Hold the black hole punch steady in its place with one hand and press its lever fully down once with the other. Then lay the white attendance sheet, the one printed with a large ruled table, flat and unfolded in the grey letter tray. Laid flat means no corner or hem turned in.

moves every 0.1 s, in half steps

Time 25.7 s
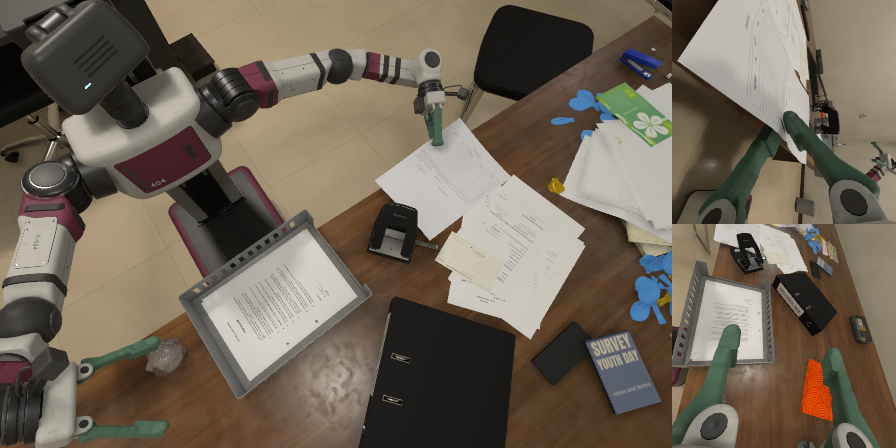C568 R436634245578561516535479409100e371647266 L565699382510531406503405469001e499681434

L511434485504500500500
L513432481506500500500
L513432479508500501500
L513438477510500501500
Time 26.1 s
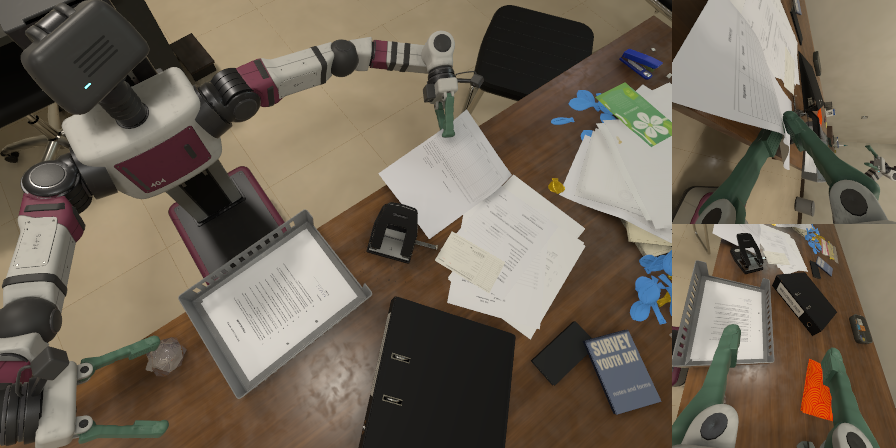C568 R436634245578561516535479409100e371647266 L567684379510536407504407464001e502673431

L513450481508500501500
L509462487506500502500
L504480494
hold
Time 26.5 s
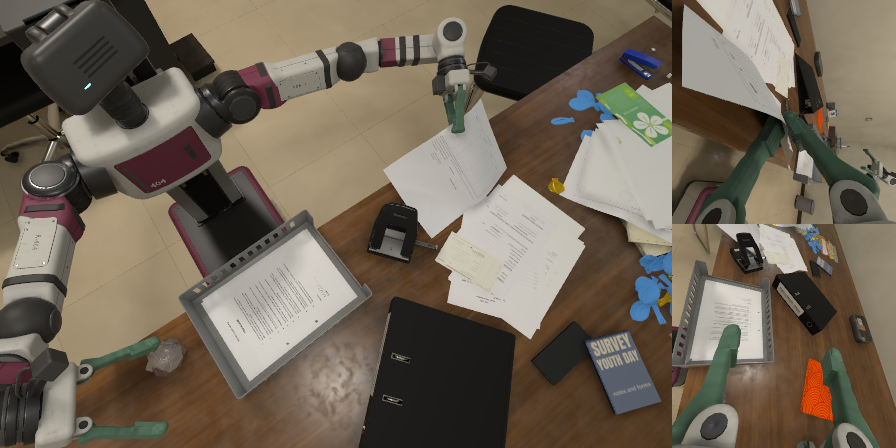C568 R436634245578561516535479409100e371647266 L569676375509541409505409459001e506668423

hold
L500500500
hold
hold
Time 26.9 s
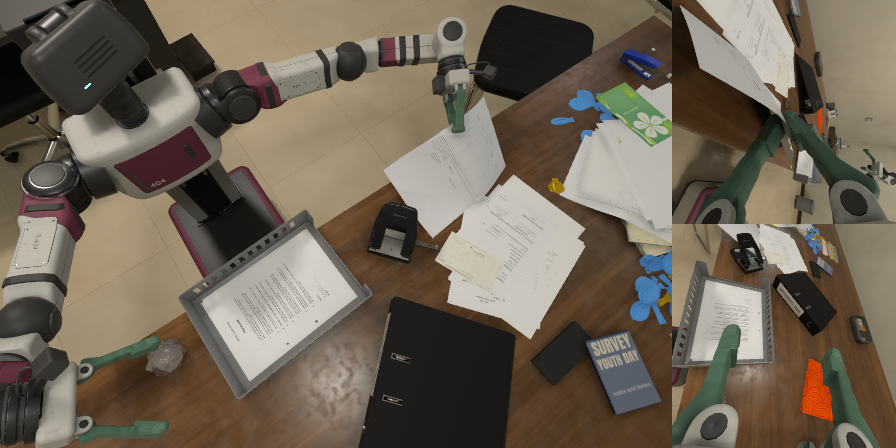C568 R436634245578561516535479409100e371647266 L569676375509541409504409460001e506668423

R500492500 L500492500
R500480500e500482500 L500480500e500482502
R498468500e498470498 L500468500e498466504
R498456500e498460498 L500458500e498456502
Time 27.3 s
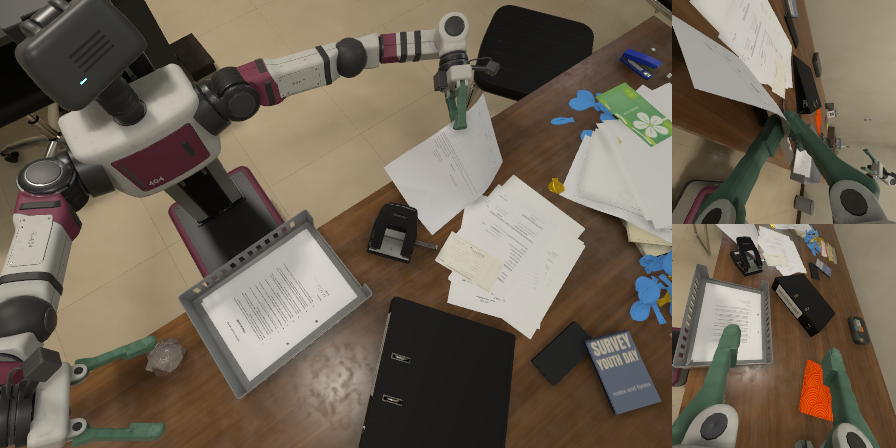C568 R436630245578561516535479409100e371642266 L569672375509541409504409460001e506664424

R498448500e500450502 L500450500e500452500
R500444500e502444504 L500444500e502450498
R500448500e502448502 L500448500e502452498
R500452500e500454500 L500452500e500454500
